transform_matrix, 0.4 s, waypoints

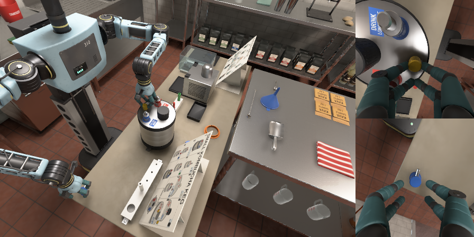R 334 -429 840, 0 0 -100, 88 48 0, 42, tips 19 -29 131, 19 29 131, -19 29 131, -19 -29 131. L 405 42 1009, 0 1 -100, -98 -18 0, 19, tips 18 18 130, 19 -17 131, -19 -6 127, -19 6 127. Base. Camera 780 -489 1682, -22 59 -78, 90 42 7
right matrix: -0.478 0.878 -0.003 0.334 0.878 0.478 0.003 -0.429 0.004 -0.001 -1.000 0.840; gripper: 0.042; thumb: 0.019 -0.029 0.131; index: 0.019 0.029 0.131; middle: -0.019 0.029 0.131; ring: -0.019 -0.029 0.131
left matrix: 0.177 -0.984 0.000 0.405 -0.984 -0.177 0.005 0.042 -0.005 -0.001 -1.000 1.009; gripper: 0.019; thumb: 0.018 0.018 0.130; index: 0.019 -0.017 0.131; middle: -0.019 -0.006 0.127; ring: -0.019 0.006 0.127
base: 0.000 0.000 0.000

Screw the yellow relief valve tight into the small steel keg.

right matrix: -0.478 0.878 -0.003 0.334 0.878 0.478 0.004 -0.429 0.005 -0.001 -1.000 0.840; gripper: 0.043; thumb: 0.019 -0.029 0.130; middle: -0.019 0.027 0.131
left matrix: -0.762 -0.647 0.002 0.423 -0.647 0.762 0.007 0.034 -0.006 0.004 -1.000 1.008; gripper: 0.004; thumb: 0.018 0.005 0.126; index: 0.019 0.003 0.123; middle: -0.019 0.001 0.124; ring: -0.019 -0.001 0.124
base: 0.001 0.000 0.000
